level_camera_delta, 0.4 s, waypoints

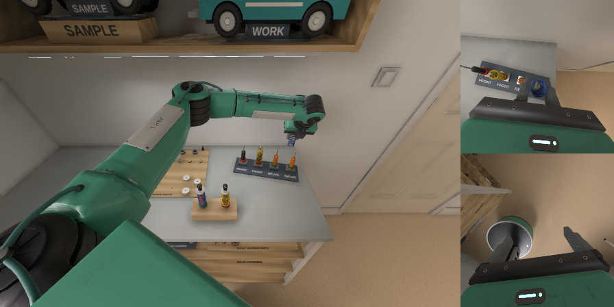R 549 513 6, 0 100 0, 86 0 -51, 110. L 270 441 608, 6 87 49, 99 0 -12, 28. Base. Head 31 41. Camera 656, 0 66 75, 100 0 0

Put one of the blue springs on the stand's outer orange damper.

R500499500500500500500 L532523496500501499472 B500500500 E499500
